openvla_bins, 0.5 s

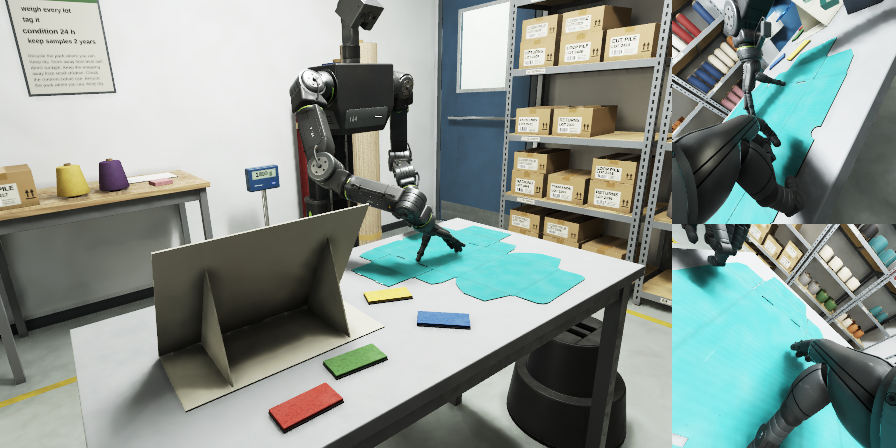R 294 93 1265, 7 95 30, 88 -20 43, 81, tips 15 -25 97, 20 108 94, 3 111 99, -13 110 92, -33 104 71. L 262 18 1468, 7 98 20, -17 -19 97, 27, tips 13 -12 91, 13 -67 91, 5 -36 62, -8 -34 56, -18 -33 50. Base. Camera 1281, -5 -96 -29

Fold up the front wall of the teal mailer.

128 135 131 128 128 129 255 128 127 127 128 128 128 128 127 129 128 128 128 128 128 128 128 128 129 128 128 128 86 128 128 128 128 128 128 128 128 128 128 128 128 128 128 128 128 128 128
